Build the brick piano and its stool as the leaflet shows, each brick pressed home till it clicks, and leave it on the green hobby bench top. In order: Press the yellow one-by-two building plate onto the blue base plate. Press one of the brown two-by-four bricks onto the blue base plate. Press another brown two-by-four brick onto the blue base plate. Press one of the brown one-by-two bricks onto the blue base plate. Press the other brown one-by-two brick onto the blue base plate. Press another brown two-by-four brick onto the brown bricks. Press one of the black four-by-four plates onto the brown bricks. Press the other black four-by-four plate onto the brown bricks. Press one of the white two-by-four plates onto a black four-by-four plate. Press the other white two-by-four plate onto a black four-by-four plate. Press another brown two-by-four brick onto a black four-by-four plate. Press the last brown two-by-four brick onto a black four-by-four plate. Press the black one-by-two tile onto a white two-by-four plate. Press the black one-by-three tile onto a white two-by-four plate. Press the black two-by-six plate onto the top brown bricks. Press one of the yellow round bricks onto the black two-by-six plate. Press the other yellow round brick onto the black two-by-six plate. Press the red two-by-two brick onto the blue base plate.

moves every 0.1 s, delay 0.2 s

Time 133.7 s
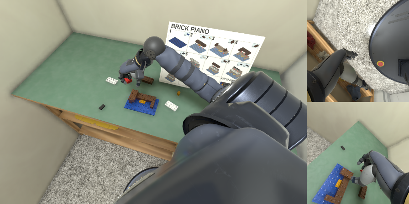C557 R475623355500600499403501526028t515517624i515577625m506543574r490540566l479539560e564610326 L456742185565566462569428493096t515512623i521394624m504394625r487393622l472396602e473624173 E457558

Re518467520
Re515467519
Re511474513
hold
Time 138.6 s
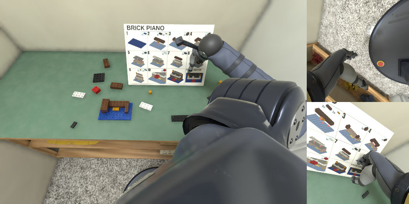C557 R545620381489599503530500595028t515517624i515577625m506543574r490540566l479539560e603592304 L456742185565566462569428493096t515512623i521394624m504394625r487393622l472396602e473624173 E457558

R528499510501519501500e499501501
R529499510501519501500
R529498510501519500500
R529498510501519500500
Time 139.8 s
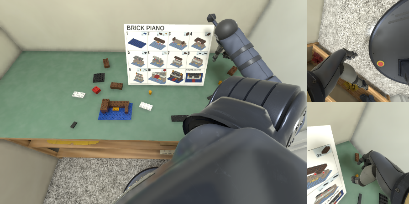C557 R583618394493599515592501539028t515517624i515577625m506543574r490540566l479539560e599595308 L456742185565566462569428493096t515512623i521394624m504394625r487393622l472396602e473624173 E457558

R528498509502519499500
R528498509501519499500
R529499510501519500500
R528500510501519500500
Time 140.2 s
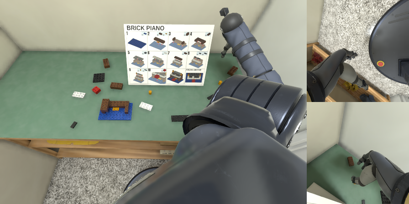C557 R594618398497598518599500515028t515517624i515577625m506543574r490540566l479539560e597593314 L456742185565566462569428493096t515512623i521394624m504394625r487393622l472396602e473624173 E457558

R527504510501519499500
R525509509501519499500
R521516507502519499500e492495516
R516523505502519499500e490497515
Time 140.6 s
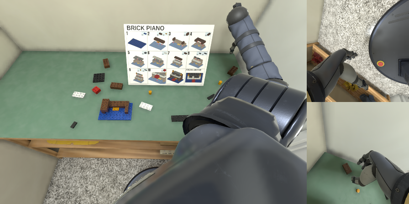C557 R608618403503598520598500483028t515517624i515577625m506543574r490540566l479539560e594591321 L456742185565566462569428493096t515512623i521394624m504394625r487393622l472396602e473624173 E457558

R511527504501519499500
R507529503501519499500
R504528502501518499500
R501526501501516499500
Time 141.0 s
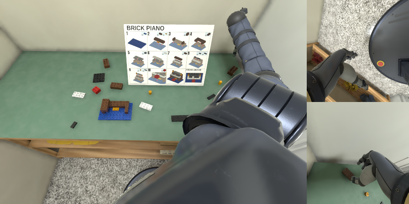C557 R615626406509598520591500459028t515517624i515577625m506543574r490540566l479539560e589589328 L456742185565566462569428493096t515512623i521394624m504394625r487393622l472396602e472624173 E457558

R500521500501513499500
R500517500501510499500
R500513500501505500500
R500509500
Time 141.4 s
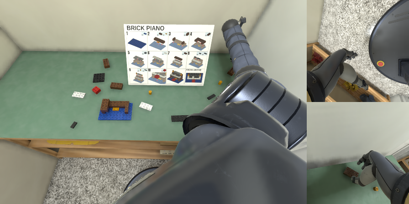C557 R617639406516597518576499435028t515517624i515577625m506543574r490540566l479539560e581590334 L456742185565566462569428493096t515512623i521394624m504394625r487393622l472396602e473624173 E457558

R500505500500500500500
hold
hold
hold
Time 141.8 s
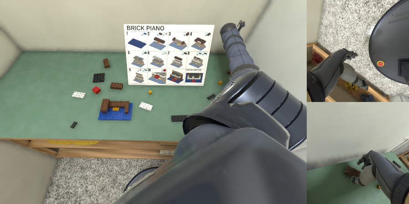C557 R617643406517597518573500432028t515517624i515577625m506543574r490540566l479539560e578590336 L456742185565566462569428493096t515512623i521394624m504394625r487393622l472396602e472624173 E457558

R501505501
R502511502
R502516502
R501518501500501500500
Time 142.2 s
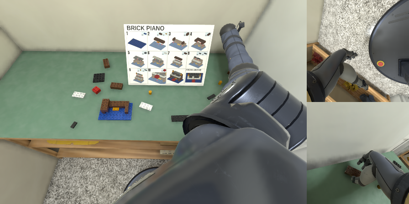C557 R617644407517597517573500432028t515517624i515577625m506543574r490540566l479539560e578590337 L456742185565566462569428493096t515512623i521394624m504394625r487393622l472396602e472624173 E457558

R500513500t501508499i501492499m500500499r500500499l500500499
R500507500t500503500i500497500m499500500r500501500l501500500
R500503500t500504500i500496500m500500501
Rt500503501i500497501m500500501r500500501
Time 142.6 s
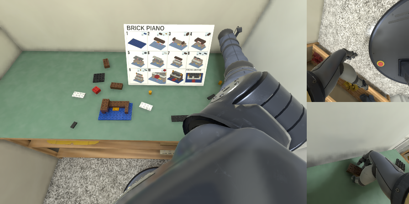C557 R618650407517597517572500431025t515519624i515575625m506543574r490540566l478539559e574590339 L456742185565566462569428493096t515512623i521394624m504394625r487393622l472396602e473624173 E457558

R500501500
Rt500504500i500495500
Rt500505500i500494500
Rt500502500i500498500
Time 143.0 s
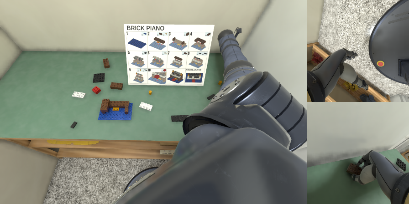C557 R618652407517597517572500431017t515524625i515570626m506543574r490540566l479539560e574590339 L456742185565566462569428493096t515512623i521394624m504394625r487393622l472396602e472624173 E457558

Rt501515496i502484496m500500498r500500498l500500499
Rt503530489i505470488m500500497r500500497l500500497
Rt504540482i507461481m500500497r500500497
Rt504538483m500500497r500500497l501500497
R500500499t506538483i504461480m500500497r500500497
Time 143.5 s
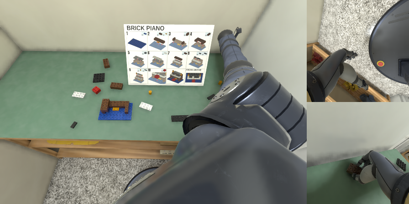C557 R618652407517597517572500431013t515527624i517567626m506543573r490540565l479539558e574590339 L456742185565566462569428493096t515512623i521394624m504394625r487393622l472396602e472624173 E457558

Rm500500497r500500497l501500498
Rt507538482m500500497r500500497l500500498
R500500500
Rm500500497r500501497l500500498
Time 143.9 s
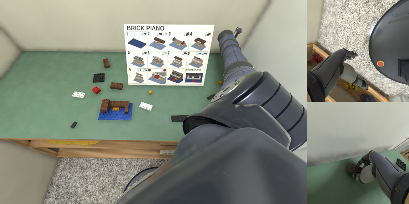C557 R618652407517597517572500431013t514528624i515567625m506543569r490540561l480539555e574590339 L456742185565566462569428493096t515512623i521394624m504394625r487393622l472396602e473624173 E457558

hold
R500497500
R500492500500499500500m500501498r499501499l500501499
R500484499501495500500
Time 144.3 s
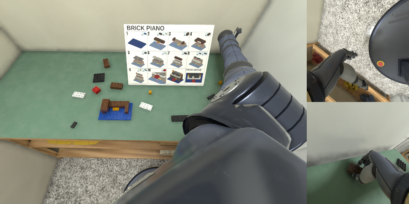C557 R618652407517597517572500431013t515528624i515567625m506543566r491540558l479539553e574590339 L456742185565566462569428493096t515512623i521394624m504394625r487393622l472396602e473624173 E457558

R498474498501491500500
R493466495500487500500m500501499r500501499l500501499
R484460491500484500500
R474463485499482500500e526505471
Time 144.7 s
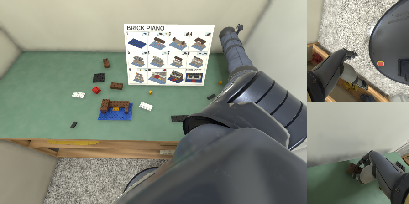C557 R617645407516597519577500436013t516528624i515567625m506544563r490541557l479540552e579592334 L456742185565566462569428493096t515512623i521394624m504394625r487393622l472396602e473624173 E457558

R465472480499481500500e521507471
R459484477499481500500e514511472
R456493476500481500500e508513473
R455500476500481501500e505513475
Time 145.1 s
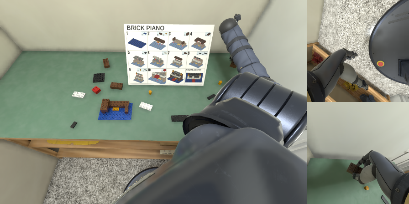C557 R607630401511597522591500458013t516528624i515567625m506545563r490542556l478541551e590594322 L456742185565566462569428493096t515512623i521394624m504394625r487393622l472396602e473624173 E457558

R455503476499481501500e504511477
R454505476499481500500t503538483r500501499l500501500e502510480
R454506476500482500500e502508482
R454506476500481501500e502506484
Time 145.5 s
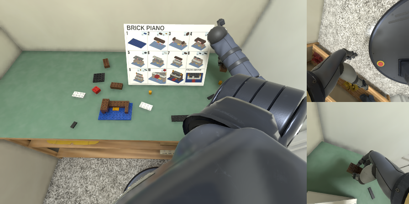C557 R588628391504597524599499485013t516528624i515567625m506545563r490542556l478541551e593599311 L456742185565566462569428493096t515512623i521394624m504394625r487393622l472396602e473624173 E457558

R455505476500481501500e502505487
R455505476500481500500e501503491
R455505476499481500500e500502494
R455505476499481501500e499502497
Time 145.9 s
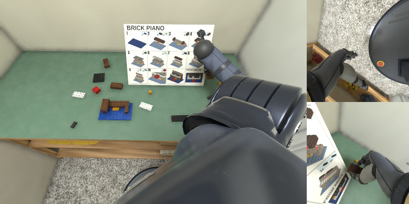C557 R568630380498597525599499513013t516528624i515567625m506545563r490543556l478542551e594602304 L456742185565566462569428493096t515512623i521394624m504394625r487393622l472396602e473624173 E457558

R455505477500481501500e498502500
R455504477500481501500e497502503
R455504477500481500500e494502506
R455504477500481500500e492503508
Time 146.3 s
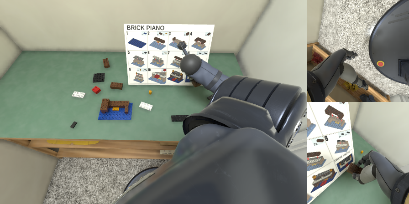C557 R549632369491597523592499540013t516528624i515567625m506545563r490543556l478542551e594603303 L456742185565566462569428493096t515512623i521394624m504394625r487393622l472396602e473624173 E457558

R454504477500481501500e490505510
R455504476499481501500e487507510
R455504476499481500500e484509510
R455504477500481500500e481511509
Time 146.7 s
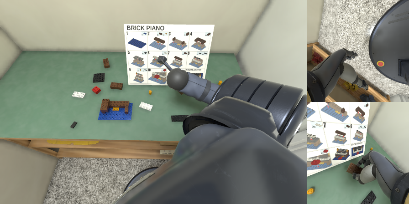C557 R529634359485597520577499564013t516528624i515567625m506545563r490543556l478542551e591604306 L456742185565566462569428493096t515512623i521394624m504394625r487393622l472396602e473624173 E457558

R455505477500481501500e479513508
R455504477500481501500e477513507
R455504477500481500500e474513506
R455504476500481500500e473513505
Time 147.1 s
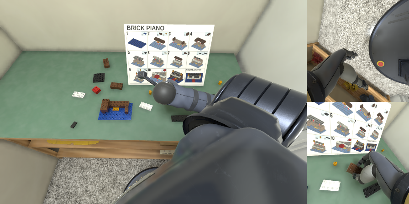C557 R510636348481597515556498583013t516528624i515567625m506545563r490543556l478542551e583609310 L456742185565566462569428493096t515512623i521394624m504394625r487393622l472396602e473624173 E457558

R455504476499481501500e472513504
R457504478499482501500e473511503
R460504480500483500500e474509503
R466503482500485500500e478507502
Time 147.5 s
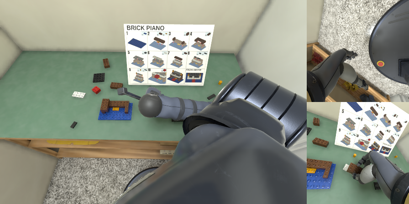C557 R490637337477597509530498595013t516528624i515567625m506545563r490543556l478542551e571615313 L456742185565566462569428493096t515512623i521394624m504394625r487393622l472396602e473624173 E457558

R472503486500488501500e482506501
R480502490500492501500e487504501
R488501493500495500500
R494500496500497500500
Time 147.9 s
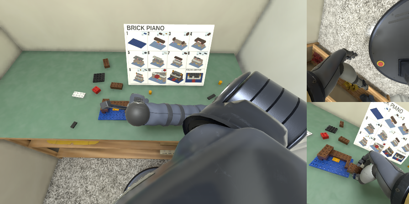C557 R475639330476597504509498600013t516528624i515567625m506545563r490543556l478542551e561619313 L456742185565566462569428493096t515512623i521394624m504394625r487393622l472396602e473624173 E457558

Rt503538483
hold
hold
hold
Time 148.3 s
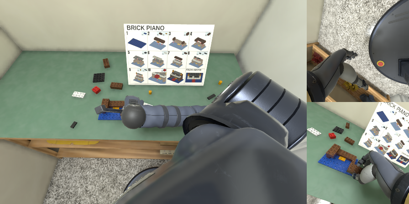C557 R472639327476597503504498600013t515528624i515567625m506545563r490543556l478542551e558619314 L456742185565566462569428493096t515512623i521394624m504394625r487393622l472396602e473624173 E457558

R497499503
R493498507
R488497514499500500500
R483496520
